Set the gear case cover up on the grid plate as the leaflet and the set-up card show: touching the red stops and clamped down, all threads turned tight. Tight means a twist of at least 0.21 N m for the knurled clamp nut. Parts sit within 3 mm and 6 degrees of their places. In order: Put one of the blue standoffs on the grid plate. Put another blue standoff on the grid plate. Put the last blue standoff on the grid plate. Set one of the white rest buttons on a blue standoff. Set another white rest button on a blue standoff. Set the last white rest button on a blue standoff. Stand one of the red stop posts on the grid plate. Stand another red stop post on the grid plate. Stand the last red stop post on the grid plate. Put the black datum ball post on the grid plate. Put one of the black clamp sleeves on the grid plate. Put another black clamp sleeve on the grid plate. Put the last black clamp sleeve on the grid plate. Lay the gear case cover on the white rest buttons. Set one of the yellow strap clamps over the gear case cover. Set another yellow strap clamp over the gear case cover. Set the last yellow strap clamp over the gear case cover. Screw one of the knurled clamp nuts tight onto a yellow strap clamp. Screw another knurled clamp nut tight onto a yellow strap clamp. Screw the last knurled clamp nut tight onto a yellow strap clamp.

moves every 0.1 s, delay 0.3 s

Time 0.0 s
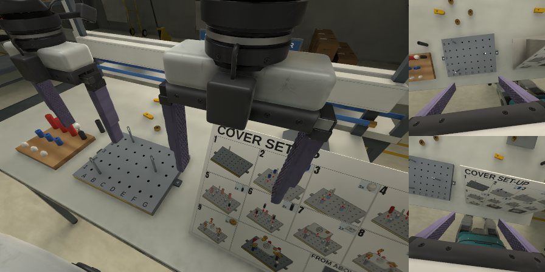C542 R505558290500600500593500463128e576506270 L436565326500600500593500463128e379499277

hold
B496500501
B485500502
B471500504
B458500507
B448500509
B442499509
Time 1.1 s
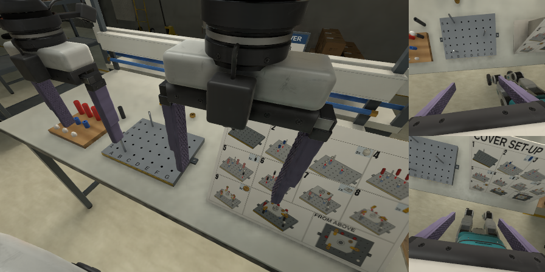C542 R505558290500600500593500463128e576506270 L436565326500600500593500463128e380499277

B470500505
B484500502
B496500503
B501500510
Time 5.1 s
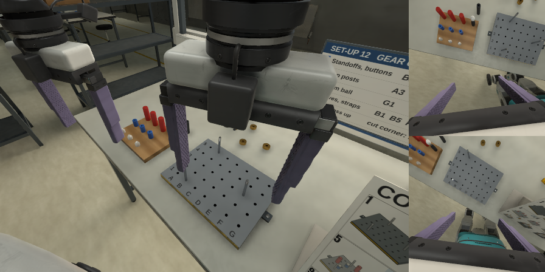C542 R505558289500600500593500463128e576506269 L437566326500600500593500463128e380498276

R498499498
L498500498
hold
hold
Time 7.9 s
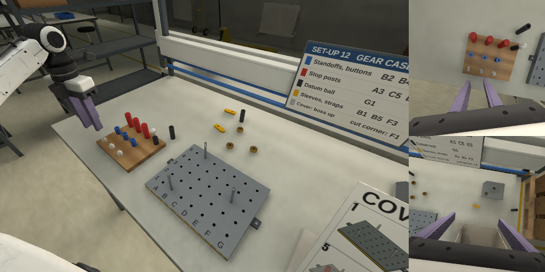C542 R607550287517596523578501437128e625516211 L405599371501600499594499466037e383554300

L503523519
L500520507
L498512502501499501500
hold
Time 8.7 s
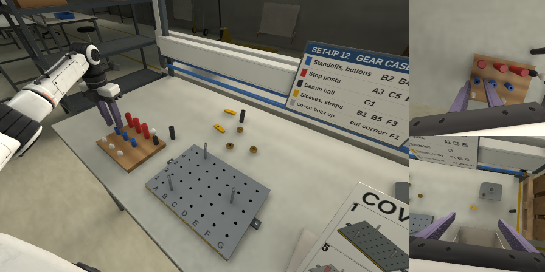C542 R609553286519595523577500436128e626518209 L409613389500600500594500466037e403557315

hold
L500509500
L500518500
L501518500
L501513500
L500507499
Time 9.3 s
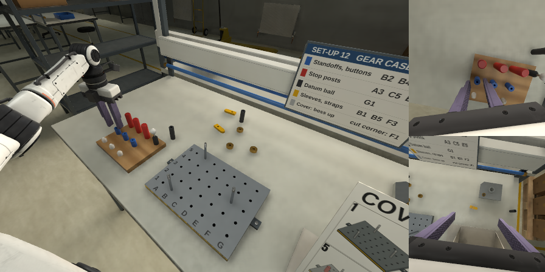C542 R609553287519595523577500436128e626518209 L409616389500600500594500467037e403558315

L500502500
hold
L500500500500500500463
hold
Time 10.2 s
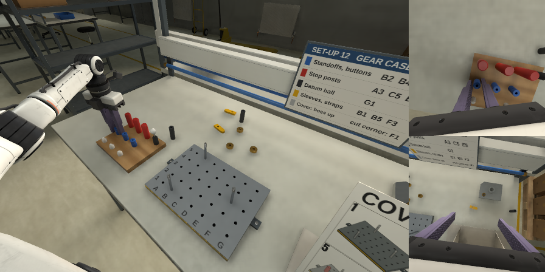C542 R609553287519595523577500436128e626518209 L410620389500600500594500467019e403560315

hold
L500487500
L501473500
L506457497
L514449493
L528455485
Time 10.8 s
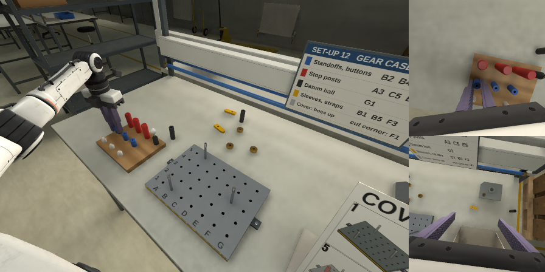C542 R609553286519595523577500436128e626518209 L410615389500600500594500467019e403558315

L542468478e495495498
L552484473e493494497
L557496471e494493497
L558503470e497489500
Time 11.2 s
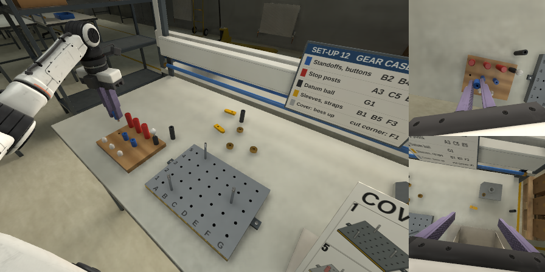C542 R609553287519595523577500436128e626518209 L421596383499600501594501467019e401554315

L559505469e504491504
L559504469e511496507
L559504470e516497509
L559504470e522500511
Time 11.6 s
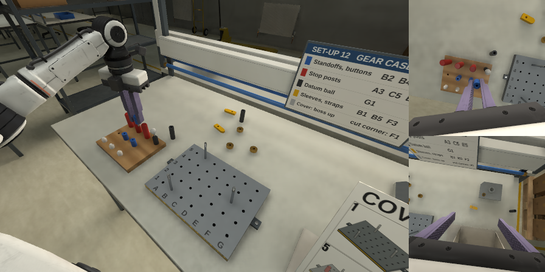C542 R609552287519595523577500436128e626518209 L446595371499600501594501467019e400550315

L559504470e525496512
L558507471e528495512
L554511472
L543525477
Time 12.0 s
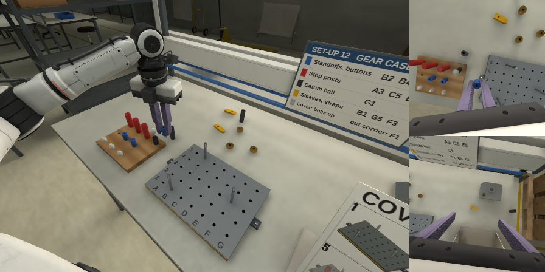C542 R609552287519595523577500436128e626518209 L472597357499600500594501467019e410548320

L530538485
L515537493
L504527498
L500515500
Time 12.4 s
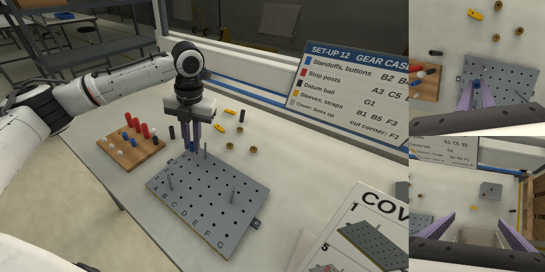C542 R609552287519595523577500436128e626518209 L491607348499600500594501467019e421553323

hold
L500500500
hold
hold
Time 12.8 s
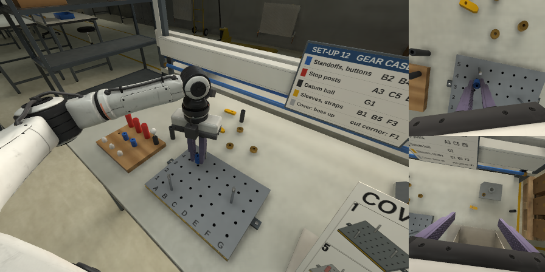C542 R609552287519595523577500436128e626518209 L492615347500600500594500467019e421556322

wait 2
L500501500
L500502500
L500503500
L500504500
L500505500
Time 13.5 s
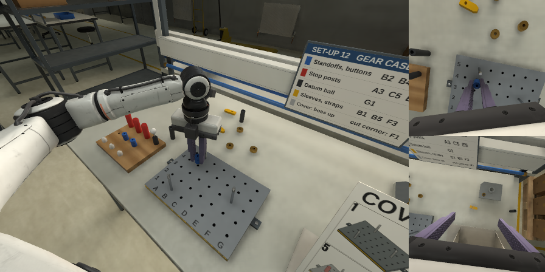C542 R609552287519595523577500436128e626518209 L492615347500600500594500467019e421556322

L500505500
L500505500
L500505500
L500505500
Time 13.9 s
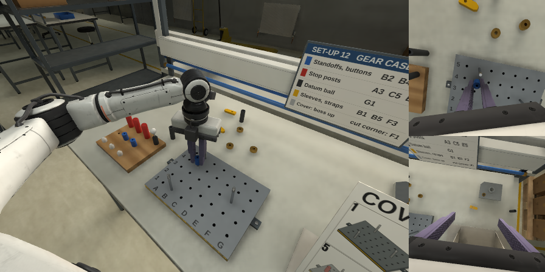C542 R609552287519595523577500436128e626518209 L492617347500600500594500467019e421557322

L500505500
L500504500500500500510
L500502500500500500508
hold
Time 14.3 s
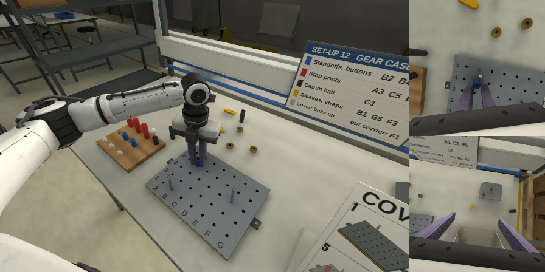C542 R609552287519595523577500436128e626518209 L492619347500600500594500467019e421558322

hold
hold
hold
hold
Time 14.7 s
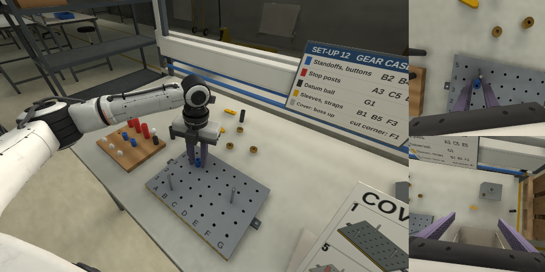C542 R609552287519595523577500436128e626518209 L492620347500600500594500467029e421559322

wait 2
L500488500
L499475501
L492466504
L481463508500500500510
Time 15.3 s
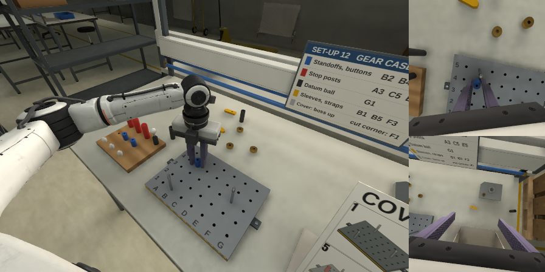C542 R609552286519595523577500436128e626518209 L492618347500600500594500467027e421558322

L465473516
L451485523e467487491
L444492526
L443493526
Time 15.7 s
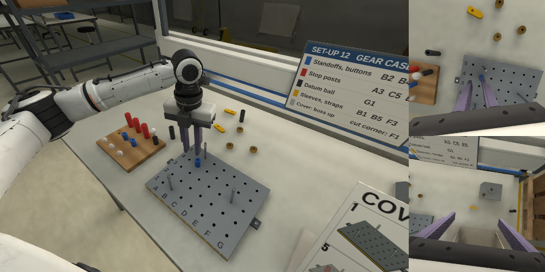C542 R609553287519595523577500436128e626518209 L483604351500600500594500467036e415552322

L443493526
L443493527
L443494527
L443494527
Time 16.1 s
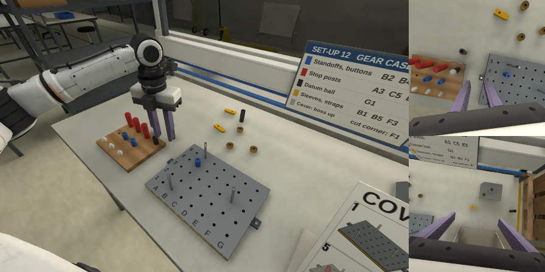C542 R609552287519595523577500436128e626518209 L458600363501600500594499466037e401548316

L444496526e488493492
L447502525e492493495
L458519520
L472533513
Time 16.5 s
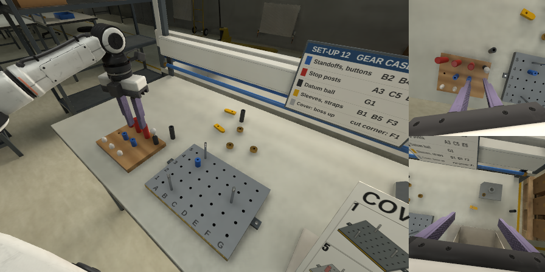C542 R609552287519595523577500436128e626518209 L433598374501600499594499467037e394546312

L486534507
L496526503
L500514500
L500505499
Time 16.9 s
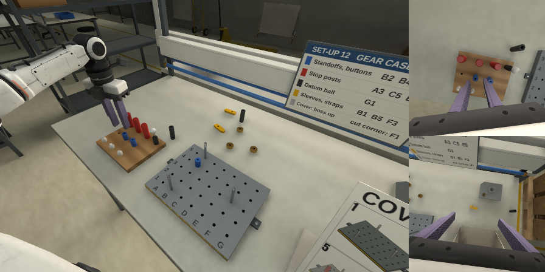C542 R609552286519595523577500436128e626518209 L420609380501600499594499467037e393548311

hold
hold
L501500501
hold
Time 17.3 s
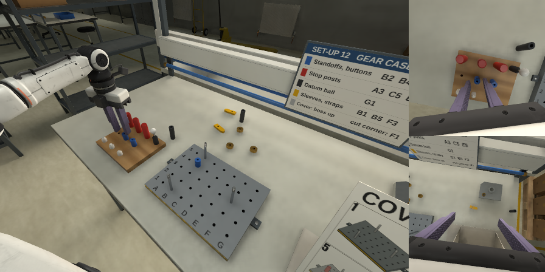C542 R609552287519595523577500436128e626518209 L420613380500600500594500466037e393549310

hold
hold
L501509500
L501517500
L501518500
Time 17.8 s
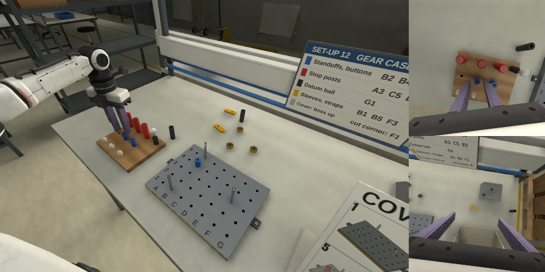C542 R609552287519595523577500436128e626518209 L420613381500600500594500467037e393549311

L500513501
L500507500
hold
hold
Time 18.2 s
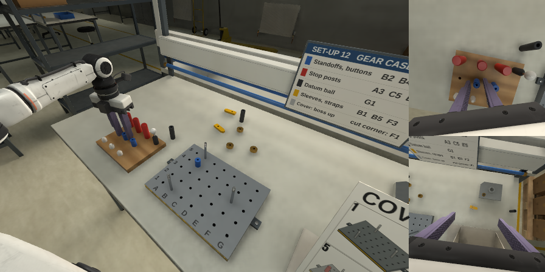C542 R609552287519595523577500436128e626518209 L421619381500600500594500467037e394551310

L500500500500500500463
hold
hold
hold
hold
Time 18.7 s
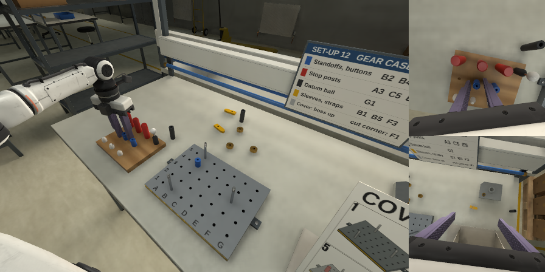C542 R609552287519595523577500436128e626518209 L420620381500600500594500467037e394552310

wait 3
L500488500
L501476499
L507467495500499500500
L515465489500498500500
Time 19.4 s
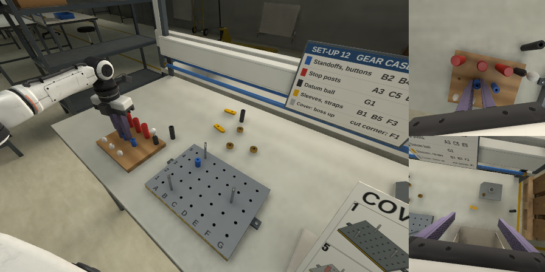C542 R609552287519595523577500436128e626518209 L421620381500600500594500467019e394552311

L530476479500497500500
L543489470499496500500e498496499
L549497466499495500500
L552499465499494499500
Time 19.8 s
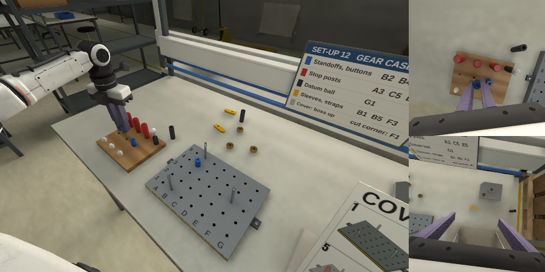C542 R609552287519595523577500436128e626518209 L424607378500600501595500468019e393548310

L552500464499494499500
L552500464499494500500
L553500464499494500500
L553499464499494499500e523502514
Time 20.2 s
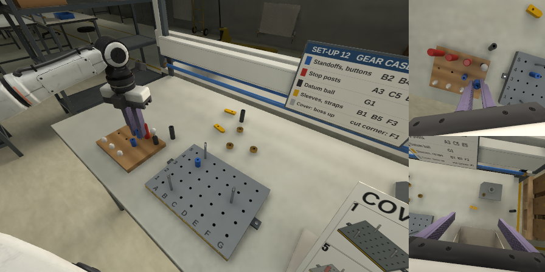C542 R609552287519595523577500436128e626518209 L447604363500600501597501476019e394549311

L552499464499494499500
L552499464499494499500
L552499465499494499500
L551499465499494500500
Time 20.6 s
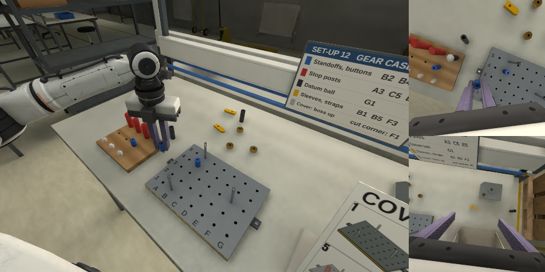C542 R609552286519595523577500436128e626518209 L467604349499600501599501484019e401550316

L551499465500494500500e541494513
L549501466500495499500e542492510
L540512473500496499500e535501506
L528523481499497499500
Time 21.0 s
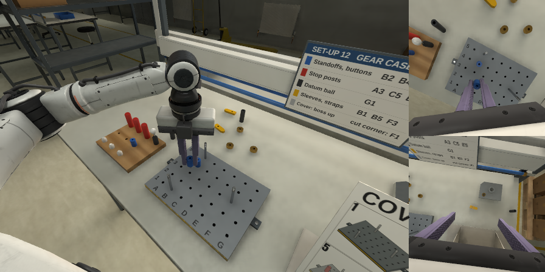C542 R609552286519595523577500436128e626518209 L493603331499600500600501495019e423551324

L515526490499498499500
L505523496
R500500500 L501514500
hold
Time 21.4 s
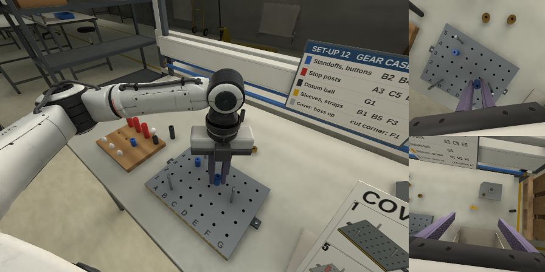C542 R609552287519595523577500436128e626518209 L508609321499600500600501500019e434553325

hold
hold
hold
hold
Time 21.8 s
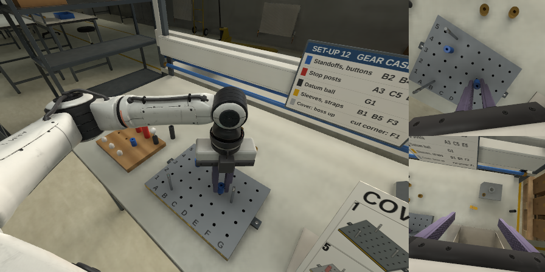C542 R609552287519595523577500436128e626518209 L509614320500600500600500501019e434555325

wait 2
L499502501
L499504502
L500505501
L500505500
L500505499
L500505500
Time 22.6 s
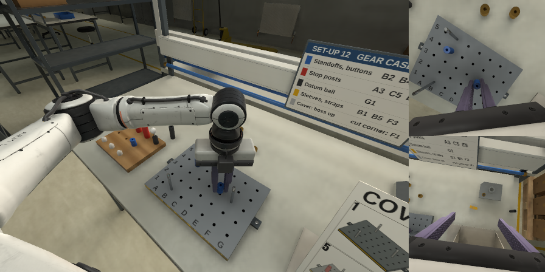C542 R609552287519595523577500436128e626518209 L508615321500600500600500501019e434556324

L500505500
L500504500
L500504500
L500504500500500500510
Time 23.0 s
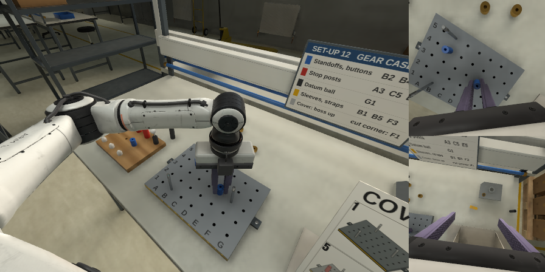C542 R609552287519595523577500436128e626518209 L508618321500600500600500501019e434557324

L500502500500500500508
hold
hold
hold
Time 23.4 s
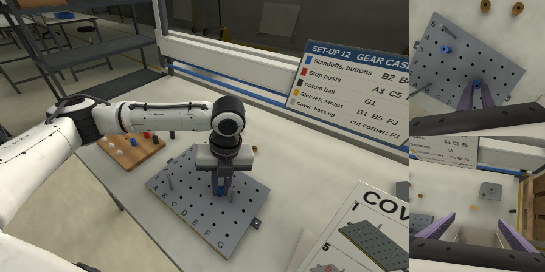C542 R609552287519595523577500436128e626518209 L508619321500600500600500501019e434558324

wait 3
L500489500
L499475500
L494462504
L486458509500500500510
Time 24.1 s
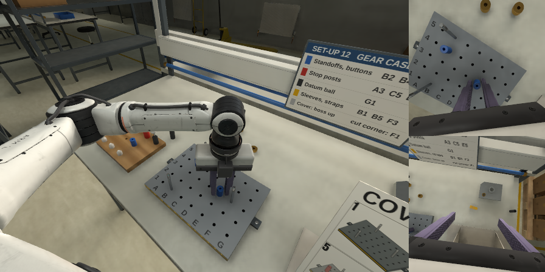C542 R609552287519595523577500436128e626518209 L508619321500600500600500501027e434557324

L471468519
L458484527
L451496532e454494490
L449502534e455494487
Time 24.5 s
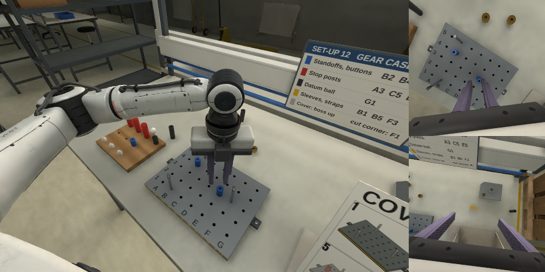C542 R609552287519595523577500436128e626518209 L504603324501600500600499500029e428550325

L448505534
L448505534
L448504534
L448505534
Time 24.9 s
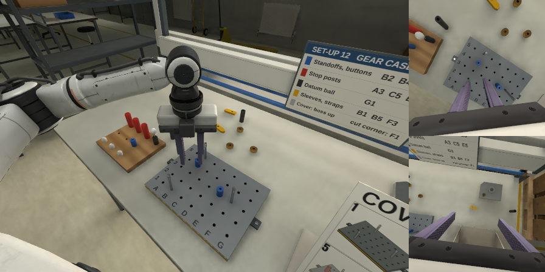C542 R609552287519595523577500436128e626518209 L485601336501600500600499500037e413548321

L448505534
L448504534
L448504534
L449505533e489496492
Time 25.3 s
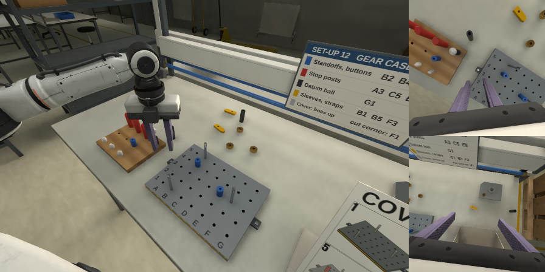C542 R609552287519595523577500436128e626518209 L462603351501600499600499500037e398548314

L457507528e493496495
L468510521
L483516512
L494519505
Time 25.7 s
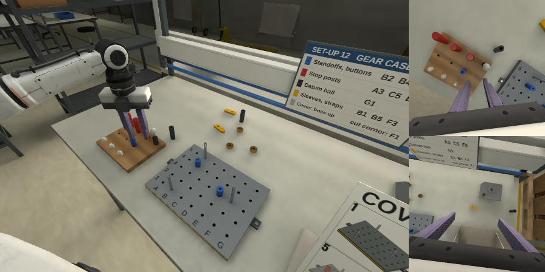C542 R609552287519595523577500436128e626518209 L439606366501600499600499500037e391547309

L499513501
hold
hold
hold
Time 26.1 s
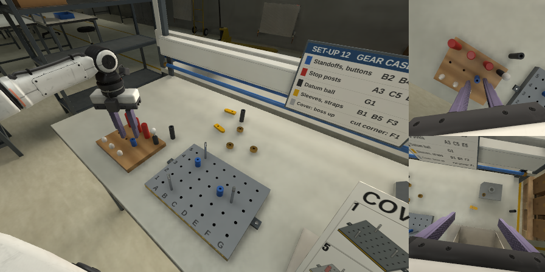C542 R609552287519595523577500436128e626518209 L430611372501600499600499500037e390548308

hold
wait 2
L501509500
L502517500
L502518500
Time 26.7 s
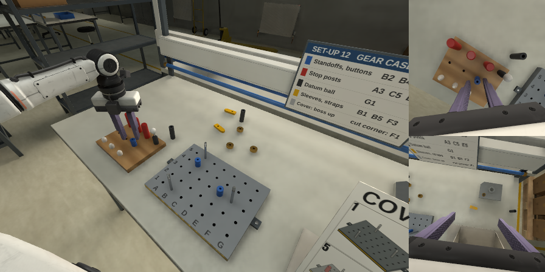C542 R609552287519595523577500436128e626518209 L430613372500600500600500500037e390548308

L501513500
L500507500
hold
hold
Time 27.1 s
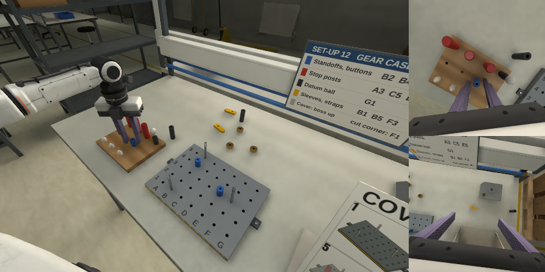C542 R609552287519595523577500436128e626518209 L431619372500600500600500501037e391550308

L500500500500500500463
hold
hold
hold
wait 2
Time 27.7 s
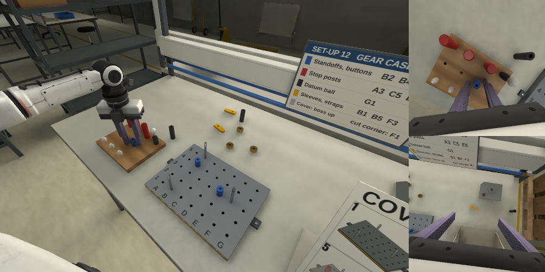C542 R609552287519595523577500436128e626518209 L431620372500600500600500501037e391550308

hold
hold
L500489500
L501478499
L506473495
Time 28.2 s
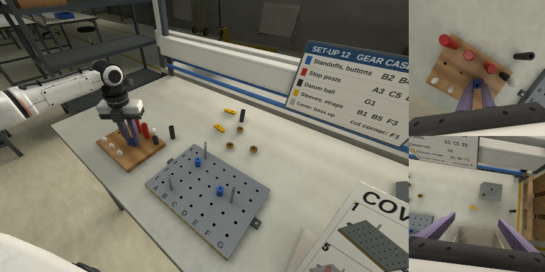C542 R609552287519595523577500436128e626518209 L431620372500600500600500500019e391550308

L513475489
L525484479
L537494469e501497501
L544499464
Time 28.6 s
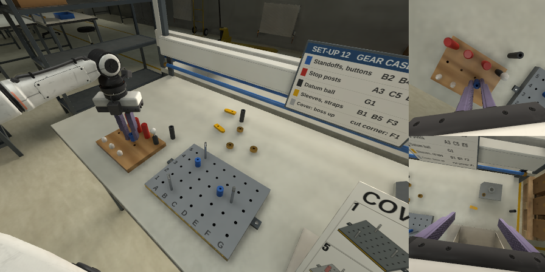C542 R609552287519595523577500436128e626518209 L433611370500600500600500501019e390548308

L546499462
L546500461
L546500462
L546500462
